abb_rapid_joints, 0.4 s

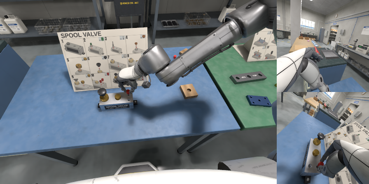R joints 95 48 -116 129 30 -28 70, 490 10 93, 0 0 -100, 39 92 0, 5, tips 16 34 134, 18 62 135, 7 48 68, -11 46 60. L joints -30 81 58 144 -135 98 -57, 412 514 330, 75 6 -66, -7 -98 -17, 104, tips 9 10 133, 25 -112 135, 6 -113 135, -11 -113 131. Torso joints 738. Base. Head -6 54. Camera 127 -5 577, 58 -6 -81, -10 -100 0
T_ROB_R: MoveAbsJ [95.4,48.3,-115.6,128.7,30.0,-27.7,70.1], vmax, fine, tool0;
T_ROB_R: g_MoveTo 4.9;
T_ROB_R: Set_thumb [15.9,33.9,133.6];
T_ROB_R: Set_index [17.5,61.5,135.2];
T_ROB_R: Set_middle [7.0,48.5,67.7];
T_ROB_R: Set_ring [-10.7,46.4,60.0];
T_ROB_L: MoveAbsJ [-29.6,80.7,58.4,143.9,-135.1,98.0,-57.0], vmax, fine, tool0;
T_ROB_L: g_MoveTo 103.7;
T_ROB_L: Set_thumb [8.8,9.9,133.1];
T_ROB_L: Set_index [24.9,-112.5,134.8];
T_ROB_L: Set_middle [6.5,-112.5,135.3];
T_ROB_L: Set_ring [-11.4,-113.3,131.3];
Set_torso [738.5];
Set_base [0.0,0.0,0.0];
Set_head [-5.7,54.0];

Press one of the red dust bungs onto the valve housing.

T_ROB_R: MoveAbsJ [94.2,48.5,-115.2,128.4,28.9,-27.6,70.0], vmax, fine, tool0;
T_ROB_R: g_MoveTo 0.0;
T_ROB_R: Set_thumb [17.8,56.7,124.8];
T_ROB_R: Set_index [21.5,38.7,125.3];
T_ROB_R: Set_middle [7.0,48.4,67.5];
T_ROB_R: Set_ring [-10.7,45.6,60.6];
T_ROB_L: MoveAbsJ [-29.6,80.7,58.3,143.9,-135.1,98.0,-57.0], vmax, fine, tool0;
Set_head [-5.6,53.9];
